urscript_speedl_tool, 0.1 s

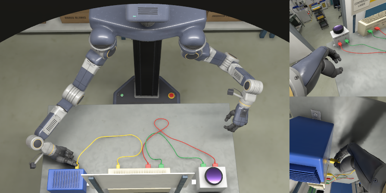R -347 1813 415, 90 16 -40, -8 97 21, 6, tips 13 36 123, 21 57 126, 5 56 125, -10 43 56, -22 42 51. L 408 1717 601, -37 93 0, 1 0 100, 21, tips 15 -29 124, 24 -65 125, 6 -65 125, -10 -40 66, -22 -39 60. Base. Camera 1866, 0 92 40, 100 0 0

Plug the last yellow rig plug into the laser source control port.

speedl(in_tool([0.019, -0.019, 0.012, 0.00, 0.00, 0.00]), a=5) # right
rq_move(255) # right
set_thumb([0.000, 0.000, 0.000]) # right
set_index([0.000, 0.000, 0.000]) # right
set_middle([0.000, 0.000, 0.000]) # right
set_ring([0.000, 0.000, 0.000]) # right
set_little([0.000, 0.000, 0.000]) # right
speedl(in_tool([0.001, 0.004, -0.001, 0.00, 0.00, 0.00]), a=5) # left
rq_move(200) # left
set_thumb([0.000, 0.000, 0.000]) # left
set_index([0.000, 0.000, 0.000]) # left
set_middle([0.000, 0.000, 0.000]) # left
set_ring([0.000, 0.000, 0.000]) # left
set_little([0.000, 0.000, 0.000]) # left
set_base([0.000, 0.000, 0.00])
